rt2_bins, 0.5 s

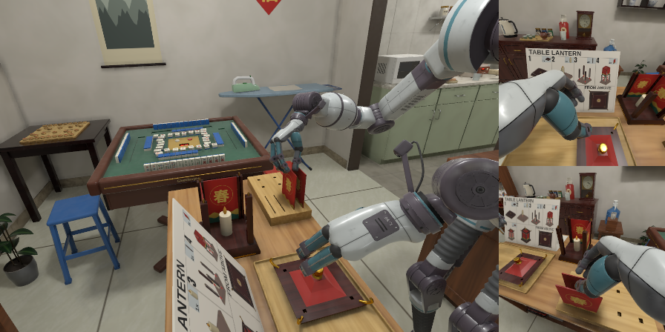R 555 -305 173, 0 51 -86, 100 1 1, 14, tips 21 41 153, 33 75 155, 9 76 155. L 663 112 208, 14 -53 -84, -97 -24 -1, 57, tips 22 -20 153, 30 -97 154, 5 -97 154. Camera 888 447 576, -22 -87 -44, -97 26 -3

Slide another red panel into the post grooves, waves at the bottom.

0 128 129 121 128 128 128 255 128 134 128 128 124 127 128 123 128 128 128 128 128 128 128 132 128 128 128 128 128 128 128 128 128
